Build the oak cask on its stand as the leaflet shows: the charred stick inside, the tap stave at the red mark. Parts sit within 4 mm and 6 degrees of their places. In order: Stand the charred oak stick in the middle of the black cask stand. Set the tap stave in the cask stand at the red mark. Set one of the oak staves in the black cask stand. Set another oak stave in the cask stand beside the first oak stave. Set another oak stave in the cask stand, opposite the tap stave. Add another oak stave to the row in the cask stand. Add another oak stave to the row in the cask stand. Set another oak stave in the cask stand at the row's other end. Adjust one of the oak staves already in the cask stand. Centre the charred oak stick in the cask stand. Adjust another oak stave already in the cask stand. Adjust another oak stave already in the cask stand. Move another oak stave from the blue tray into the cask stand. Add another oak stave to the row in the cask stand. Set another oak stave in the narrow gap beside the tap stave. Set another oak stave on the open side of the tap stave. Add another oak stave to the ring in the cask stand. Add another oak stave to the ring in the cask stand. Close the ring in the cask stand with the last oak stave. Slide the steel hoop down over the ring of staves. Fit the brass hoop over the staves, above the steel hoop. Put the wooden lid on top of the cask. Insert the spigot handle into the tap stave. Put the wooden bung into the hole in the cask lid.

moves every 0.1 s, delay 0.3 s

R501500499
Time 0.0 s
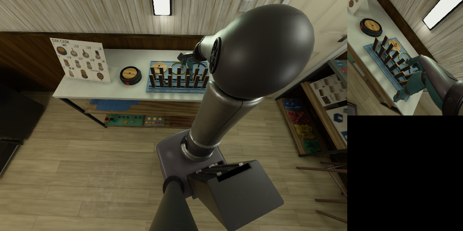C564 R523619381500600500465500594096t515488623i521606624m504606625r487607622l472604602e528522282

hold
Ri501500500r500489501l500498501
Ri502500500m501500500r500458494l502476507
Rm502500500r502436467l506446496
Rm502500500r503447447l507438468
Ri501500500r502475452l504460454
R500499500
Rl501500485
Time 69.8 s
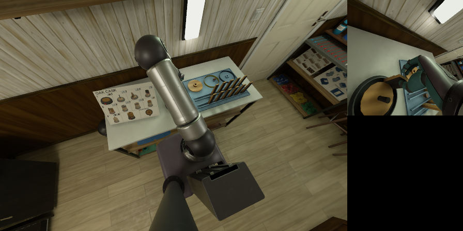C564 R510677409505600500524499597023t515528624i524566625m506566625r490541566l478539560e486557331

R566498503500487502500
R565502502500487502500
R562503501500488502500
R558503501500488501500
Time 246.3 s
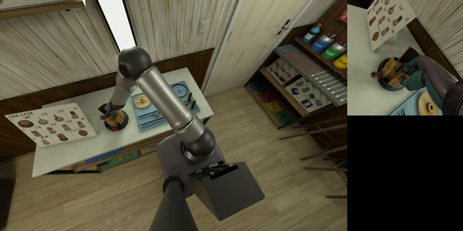C564 R398684340495599491413501549008t515534625i524556627m507557626r490543556l478542552e475560323

Rt500496500i499509499r500498506l500498505
Ri499505499m500504500r500500505l500499503
Rm500501500r500499503l501497504
Rt500501500i500499500r500500502l501499503
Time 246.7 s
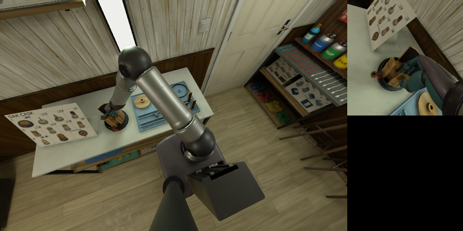C564 R398684340495599491413501549021t515528624i524564626m507564625r490542557l478542553e475560323

Rl501499503
Rr500500502
Rr500500502l500500502
hold
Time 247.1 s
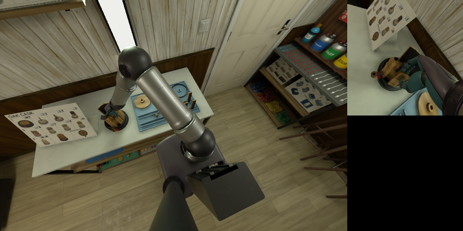C564 R398684340495599491413501549024t515527624i524566625m507566625r490541563l479539558e475560323

Rr500500502
R502499499500499501500
R503498498500497501500r500499501
R504498498500496501500t500505500i500495500m500495500
hold
Rt500505500i500495500m500495500
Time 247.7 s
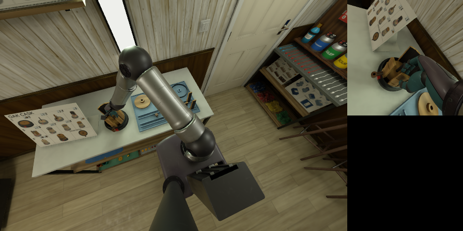C564 R398684340495599490412500548024t515528624i524566625m507566625r490541565l479539560e475560324

Rt500504500i500495500m500495500
Rt500504500i500495500m500495500
Rt499504500i500495500m500495500
Rt499500500i500494500m500497500
